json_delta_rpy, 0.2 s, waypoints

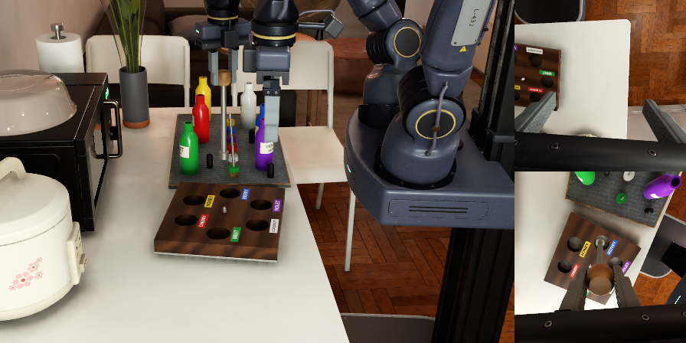R 455 -11 1045, 0 0 -100, -88 -47 1, 31. L 349 383 1110, 0 0 -100, 0 100 0, 110. Base. Camera 348 1308 1474, 2 -90 -44, -100 -3 2

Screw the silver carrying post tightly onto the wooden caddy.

{"right": {"position": {"x": -4.2, "y": 47.6, "z": -6.7}, "rotation": {"roll": 0.5, "pitch": -0.4, "yaw": 10.0}, "grip": 0.22}, "left": {"position": {"x": 0.0, "y": -0.5, "z": 0.2}}, "base": {"forward": -0.1, "left": 0.0, "turn_left": 0.0}}
